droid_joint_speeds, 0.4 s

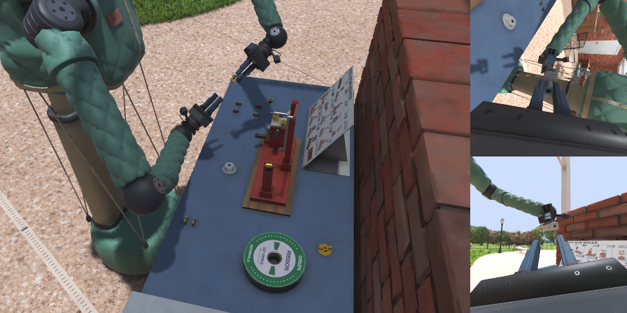R joints 47 35 -113 117 -101 -69 -66, 463 75 241, 56 66 50, 66 -72 21, 34. L joints 87 57 -114 115 144 -62 -26, 539 163 307, -56 -66 -50, -50 -21 84, 17. Torso joints 865. Base. Camera 801 -1126 1131, -15 70 -70, 98 22 0

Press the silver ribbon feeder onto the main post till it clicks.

[0.04, -0.08, 0.10, -0.01, 0.12, 0.07, -0.03, 0.33, 0.00, 0.00, 0.00, 0.00, 0.00, 0.00, 0.00, 1.00, 0.000, 0.000, 0.000, 0.000]
